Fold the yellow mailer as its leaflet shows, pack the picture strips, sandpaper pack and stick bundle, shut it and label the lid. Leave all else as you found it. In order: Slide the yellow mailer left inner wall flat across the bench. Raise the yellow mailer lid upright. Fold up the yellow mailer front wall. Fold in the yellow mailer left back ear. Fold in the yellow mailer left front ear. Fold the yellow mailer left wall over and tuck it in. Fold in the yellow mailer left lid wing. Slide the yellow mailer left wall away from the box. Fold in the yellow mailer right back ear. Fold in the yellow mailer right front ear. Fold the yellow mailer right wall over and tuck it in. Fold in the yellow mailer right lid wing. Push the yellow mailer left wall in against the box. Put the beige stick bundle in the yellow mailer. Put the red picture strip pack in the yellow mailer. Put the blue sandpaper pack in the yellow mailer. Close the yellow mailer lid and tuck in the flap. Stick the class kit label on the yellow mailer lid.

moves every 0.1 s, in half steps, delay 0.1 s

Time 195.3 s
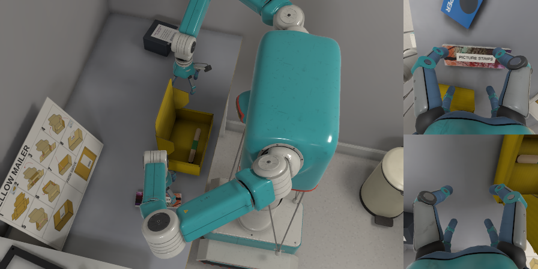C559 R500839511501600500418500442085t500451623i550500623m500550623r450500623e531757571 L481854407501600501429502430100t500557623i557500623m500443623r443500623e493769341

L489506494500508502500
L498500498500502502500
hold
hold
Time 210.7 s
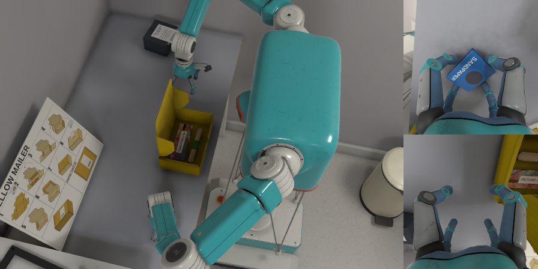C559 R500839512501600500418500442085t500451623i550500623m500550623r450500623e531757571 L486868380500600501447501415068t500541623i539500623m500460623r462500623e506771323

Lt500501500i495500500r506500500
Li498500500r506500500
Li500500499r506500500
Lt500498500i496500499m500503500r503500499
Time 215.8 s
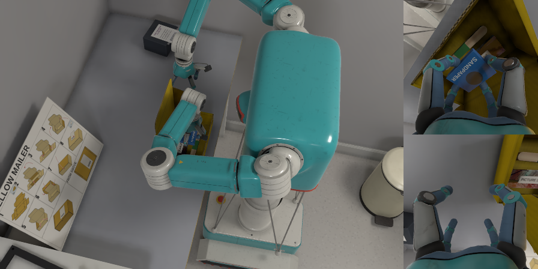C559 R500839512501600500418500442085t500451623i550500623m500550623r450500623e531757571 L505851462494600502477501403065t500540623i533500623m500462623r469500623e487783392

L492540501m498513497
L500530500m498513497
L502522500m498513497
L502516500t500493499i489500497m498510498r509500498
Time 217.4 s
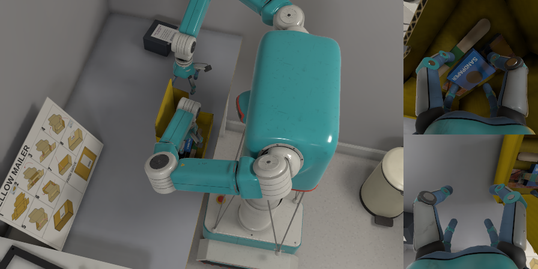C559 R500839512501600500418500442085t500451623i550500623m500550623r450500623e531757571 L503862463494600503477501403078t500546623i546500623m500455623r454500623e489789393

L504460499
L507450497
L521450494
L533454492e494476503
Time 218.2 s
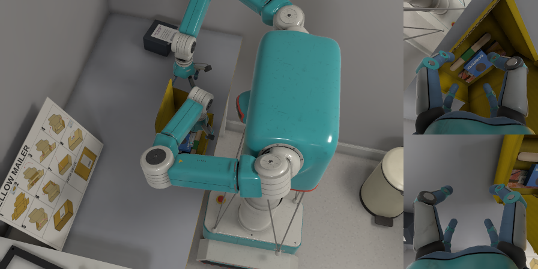C559 R501839512501600500418500442085t500451623i550500623m500550623r450500623e531757571 L514844460494600503477501403078t500546623i546500623m500455623r454500623e486780393

L514488497
hold
hold
hold
B496500500
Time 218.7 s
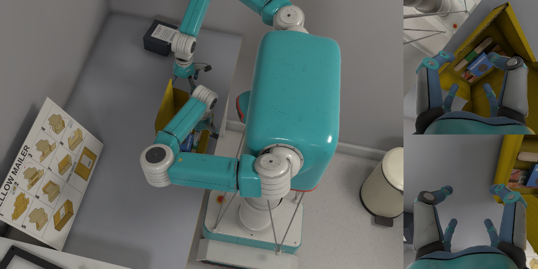C559 R500839512501600500418500442085t500451623i550500623m500550623r450500623e531757571 L515843460494600502477501403078t500546623i546500623m500455623r454500623e486779393

B483500500
B468500500
B457500500
L508494499 B454500500
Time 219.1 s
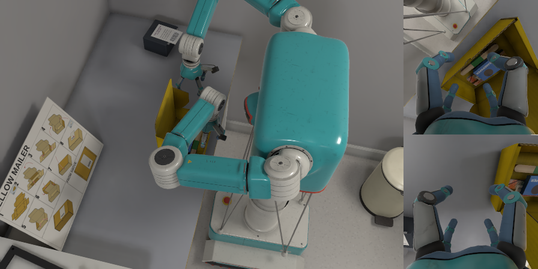C559 R510839510501600500418500442085t500451623i550500623m500550623r450500623e538757569 L525843458494600502477501403078t500546623i546500623m500455623r454500623e493779392

B458500500
B469500501
B484500501
hold
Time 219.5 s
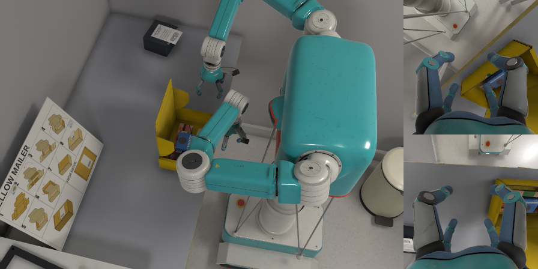C559 R526839507500600500418500442085t500451623i550500623m500550623r450500623e555757566 L541842455493600503477501403078t500546623i546500623m500455623r454500623e510779389

hold
hold
hold
hold
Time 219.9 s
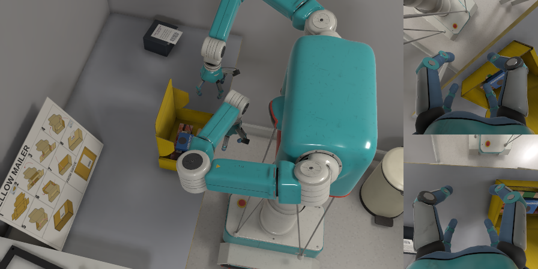C559 R526839507501600500418500442085t500451623i550500623m500550623r450500623e556757566 L540843455494600502477501403078t500546623i546500623m500455623r454500623e511779389

hold
R493486495498500502500t500502500i497500500m500496500r503500500 L492496501501500506500t500503500i503500500m500496500r497500500 B500500500
R488468488497500505500t500504500i496500500m500495500r505500500 L485490505502500512500t500511500i512500500m500488500r488500500
R480442479495500507500i495500500m500495500 L473486507506500521500t500518500i520500500m500480500r480500500
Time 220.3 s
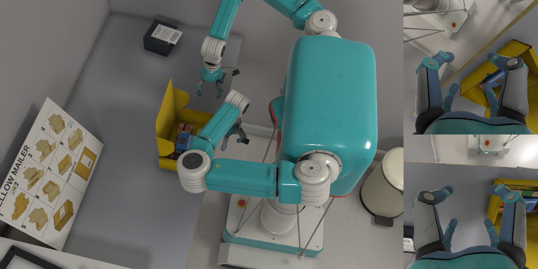C559 R524836506499600499419498442081t500452623i548500623m500547623r452500623e556756566 L539842456490599503477501403086t500550623i549500623m500451623r451500623e511778389

R468422471496502509500t500503500i495500500m500496500r505500500 L459484510508500529500t500523500i525500499m500475500r475500499
R461412465496502509500t500502500m500496500r504500500 L453482511508500531500t500526495i527500494m500473494r473500494
R462410458496502509500t500512498i483500497m500482497r518500497 L453482511508500533500t500525489i527500487m500474487r473500487
R463408456496502509500t500504499i495500499m500495499r505500499e484456470 L453480511509500535500t500521486i521500487m500480487r479500487
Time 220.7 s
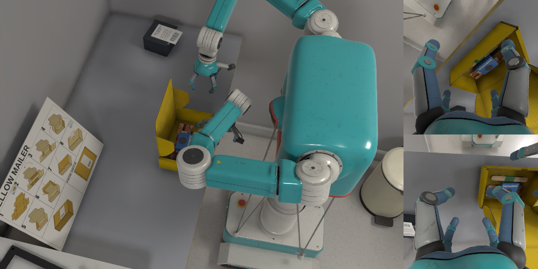C559 R517821500493600495418492443074t500456623i543500623m500543623r457500623e555750564 L530839458471595508477501403126t500577621i576500621m500423621r423500621e511775390

R461410454498502509500t500499500i502500500m500503500r497500500e481454463 L456482512508500533500t500513490
R452416452499502506500r492500501 L456482512508500533500
R442424452501502504500m500506501 L453482511509500535500m500497498
R430436454503502504500 L453482511508500533500
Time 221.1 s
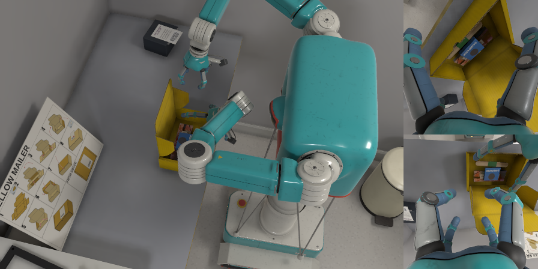C559 R507803489488599494418487445070t500458623i541500623m500541623r459500623e551741556 L519836461447584514477501403126t500594609i592500610m500409611r407500610e511771392

R420450456503502504500 L453484511508500533500
R412464455505502503500 L453484511508500533500
R408478456506502501500 L455482510508500531500
R409492458506502501500 L465486509504500524500
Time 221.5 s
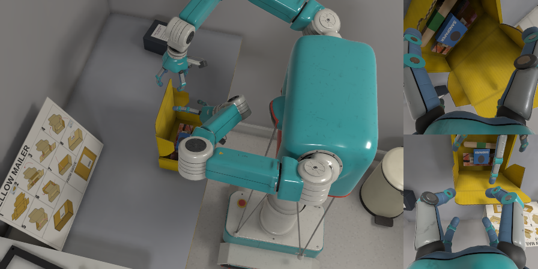C559 R489793479486599497417487445072t500457623i543500623m500543623r458500623e542738540 L507832463429568518476501403126t500594609i592500610m500408610r406500610e511769394

R415504461508502500500 L478492504503500516500
R438510473506502501500 L492494501501500508500
R462510483504502501500
R483506495
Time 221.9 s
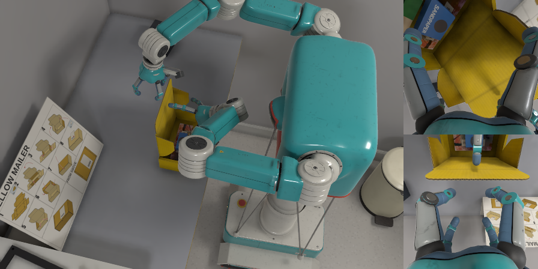C559 R472795472487599503416491446072t500457623i543500623m500543623r458500623e535743516 L503831464422560519476501403126t500594609i592500610m500408610r406500610e511769395

R496500499
hold
hold
R502504502 L502510500
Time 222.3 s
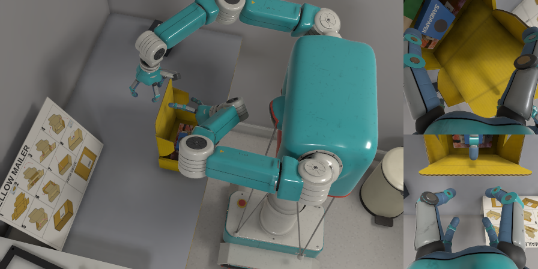C559 R471795471487599503416491446072t500457623i543500623m500543623r458500623e535744515 L503831464422560519476501403126t500594609i592500610m500408610r406500610e511769395

R500514502 L502526500e503512507
R502522502500500498500 L502538500500500498500
R504524499499500496500e497510496 L502544500499500496500
R506522499499500496500e497506496 L500542500499500496500
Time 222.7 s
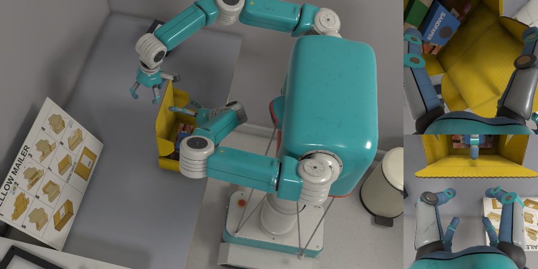C559 R471799472488599503416491446072t500457623i543500623m500543623r458500623e534745516 L503837464423561519476501403126t500594609i592500610m500408610r406500610e512771396

R508514499499500496500 L498536498499500494500
R516506497 L494526501499500494500
R525500493 L492520501499500494500
R535498491500502498500 L496510501
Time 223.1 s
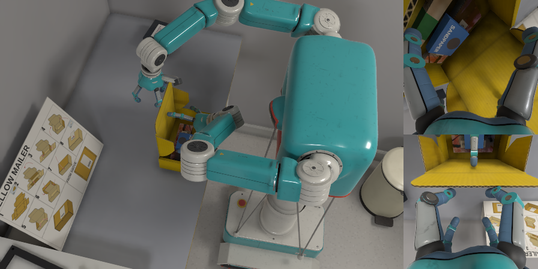C559 R474803471490599502416493446072t500457623i543500623m500543623r458500623e534746516 L502845464425564519476501403126t500594609i592500610m500408610r406500610e513776396

R541500490 L500500500500500498500
R543504490500500498500
R543508490
R543512488
